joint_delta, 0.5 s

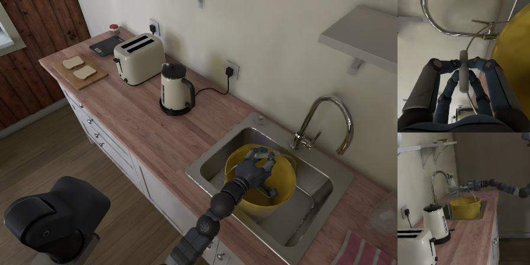R joints 19 45 76 -2 -35 -139, 723 -238 212, 95 -30 -8, 14 64 -76, 19, tips 0 -18 146, 18 0 147, 1 17 147, -17 0 147. Torso joints 640. Base. Camera 185 -218 917, 58 26 -77, 41 -91 1

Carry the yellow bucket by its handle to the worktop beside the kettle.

R503566522489415508484t500509496i482499491m499482491r515501492 B500500500
